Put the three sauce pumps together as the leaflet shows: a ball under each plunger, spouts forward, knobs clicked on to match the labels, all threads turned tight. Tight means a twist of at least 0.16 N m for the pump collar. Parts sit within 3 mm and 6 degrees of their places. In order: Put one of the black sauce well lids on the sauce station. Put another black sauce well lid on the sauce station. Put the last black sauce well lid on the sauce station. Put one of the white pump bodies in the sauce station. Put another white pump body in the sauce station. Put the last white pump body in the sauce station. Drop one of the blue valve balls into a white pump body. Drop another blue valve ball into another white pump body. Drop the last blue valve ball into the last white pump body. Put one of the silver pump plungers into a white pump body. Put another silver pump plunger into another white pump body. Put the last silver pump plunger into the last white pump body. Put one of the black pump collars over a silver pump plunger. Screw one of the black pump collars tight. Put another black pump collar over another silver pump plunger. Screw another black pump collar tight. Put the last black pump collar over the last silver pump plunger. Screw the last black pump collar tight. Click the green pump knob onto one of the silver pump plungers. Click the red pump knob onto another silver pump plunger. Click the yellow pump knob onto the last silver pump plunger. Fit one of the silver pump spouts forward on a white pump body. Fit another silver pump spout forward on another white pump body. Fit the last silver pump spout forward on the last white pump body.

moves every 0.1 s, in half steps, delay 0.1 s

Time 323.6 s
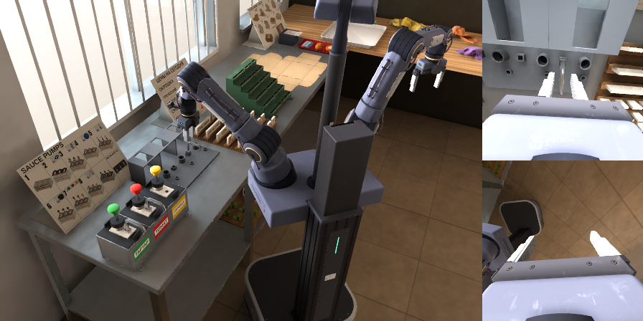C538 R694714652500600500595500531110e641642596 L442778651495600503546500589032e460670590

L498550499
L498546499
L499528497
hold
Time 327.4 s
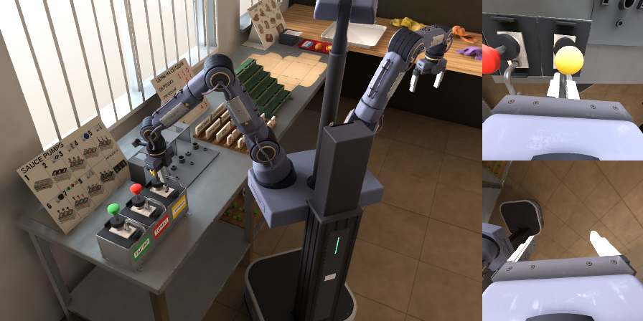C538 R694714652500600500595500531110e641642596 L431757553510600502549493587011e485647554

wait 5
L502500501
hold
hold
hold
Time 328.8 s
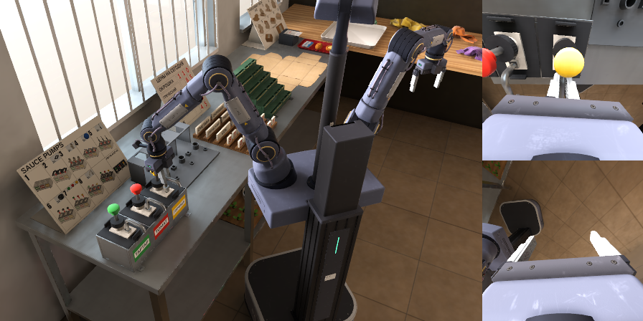C538 R694714652500600500595500531110e641642596 L431758553510599503549493587011e483647553

L494504498
L500504500498500506500
L506506502498500512500
L508508503497500516500
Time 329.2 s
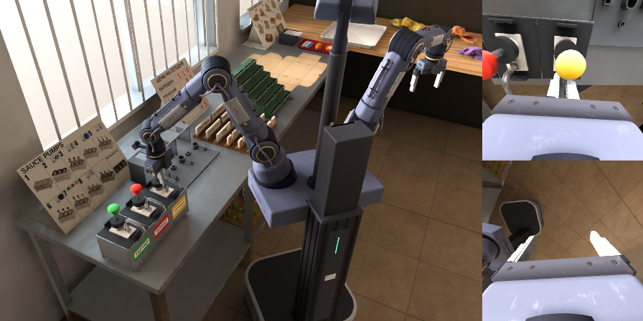C538 R694714652500600500595500531110e641642596 L431759553509600502549494587011e483648553

L508508503497500514500
L506510502497496508500
L501510503499494502500
L499508502500494500500
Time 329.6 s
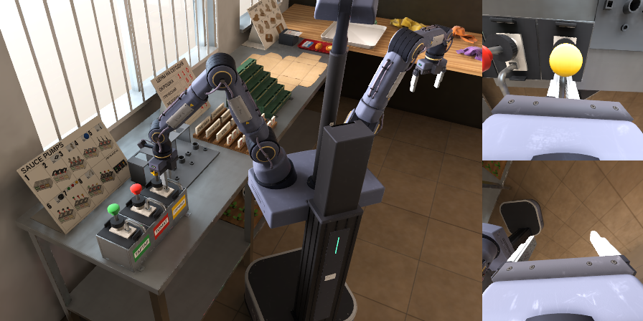C538 R694714652500600500595500531110e641642596 L432761554500600500548500588011e486646554

L500502500
hold
hold
L500502500500500500517
hold
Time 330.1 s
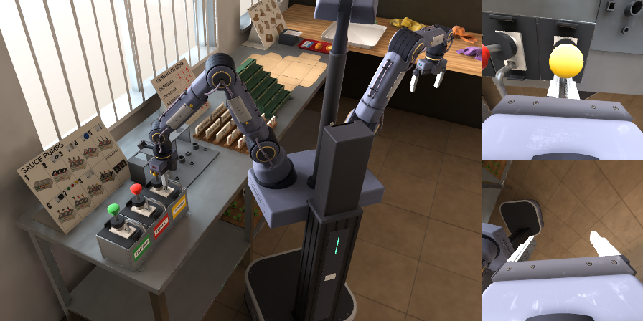C538 R694714652500600500595500531110e641642596 L432762554500600500546500589011e486646554

hold
hold
hold
hold
L501490498
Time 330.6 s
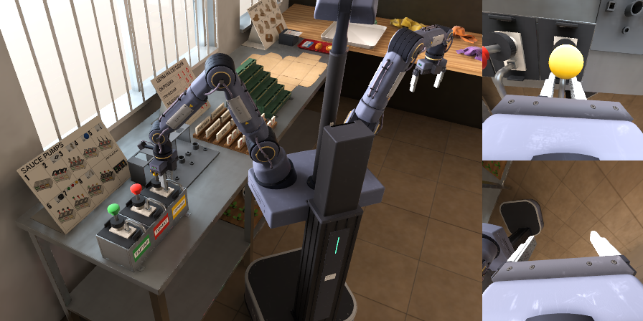C538 R694714652500600500595500531110e641642596 L432762554500600500546500589028e485646554

L501472498
L503450499
L505428498
L515418493
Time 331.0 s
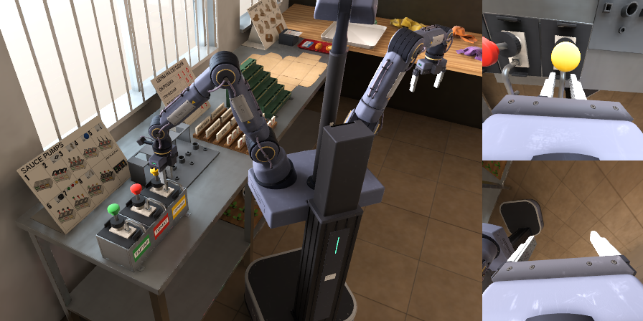C538 R694714652500600500595500531110e641642596 L432755554500600500546500589028e489645554

L531418483
L544422477e576478520
L551428475e574482524
L546438476e564488522
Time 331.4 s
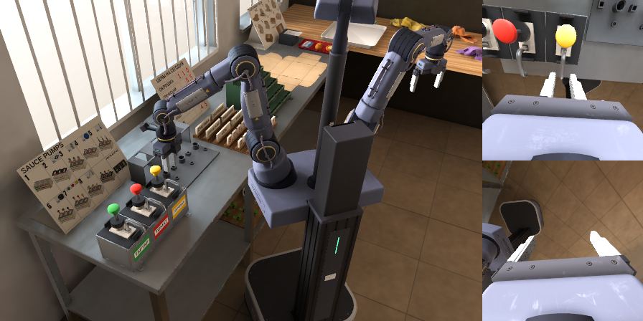C538 R694714652500600500595500531110e641641596 L439739550499600500546500589028e504640557

L534454482
L521470488
L508488494
hold
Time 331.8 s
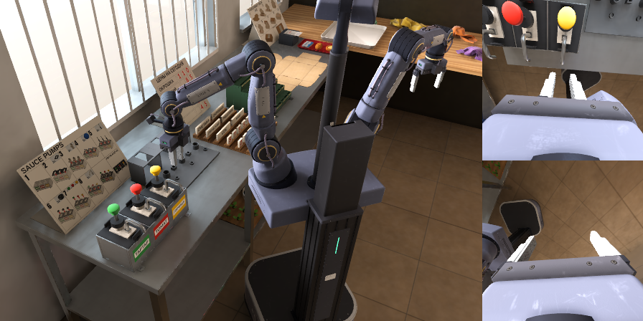C538 R694714652500600500595500531110e641641596 L445730547499600500546500589028e515638560

hold
hold
hold
hold
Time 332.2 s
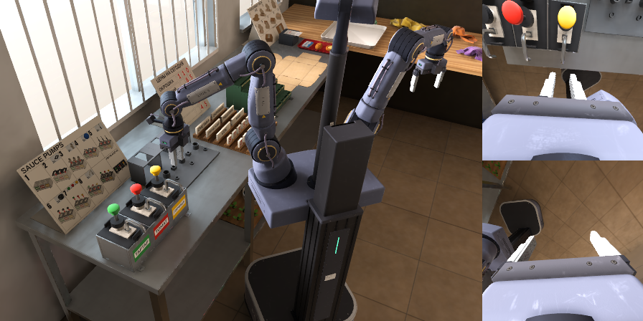C538 R694714652500600500595500531110e641641596 L445730547500600500546500589028e515638561

hold
hold
hold
hold
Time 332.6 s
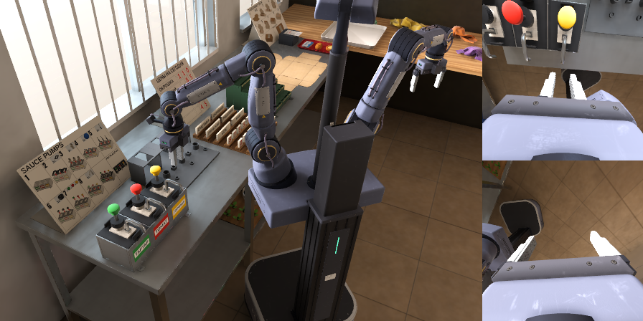C538 R694714652500600500595500531110e641641596 L445730547500600500546500589028e515638561

hold
hold
hold
hold
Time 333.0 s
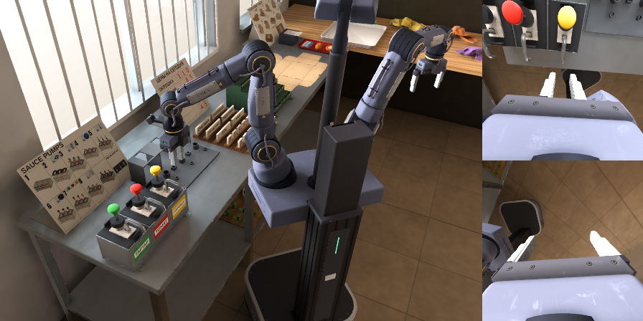C538 R694714652500600500595500531110e641641596 L445730547500600500546500589028e515638560

done
